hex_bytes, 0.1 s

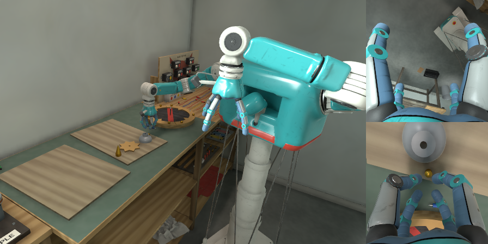R -155 583 1243, 1 100 1, -47 0 88, 26, tips 0 -20 123, 20 0 123, 0 20 123, -20 0 123. L 131 261 618, 0 100 0, -65 0 76, 126, tips 0 73 123, 73 0 123, 0 -73 123, -73 0 123. Base. Camera 1504, 3 40 92, 100 -7 0

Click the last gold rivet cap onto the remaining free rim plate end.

8048088117EF80F857CBB800800800800800800800800800800800800800800800800800800000800800800800800800800800800800800800800800800
